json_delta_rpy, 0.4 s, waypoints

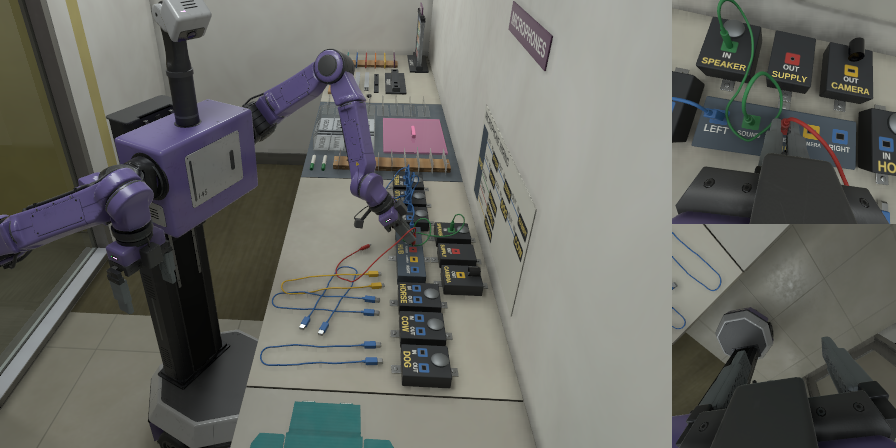R 346 -428 290, 0 0 -100, 0 -100 0, 94. L 573 289 81, 54 29 -79, 47 -88 0, 10. Base. Camera 1071 -911 951, -44 71 -54, 85 53 0

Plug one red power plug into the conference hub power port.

{"right": {"position": {"x": -0.2, "y": 0.1, "z": 0.1}}, "left": {"position": {"x": 0.3, "y": -0.1, "z": -10.0}, "rotation": {"roll": 0.0, "pitch": 1.1, "yaw": 0.0}, "grip": 0.00}}
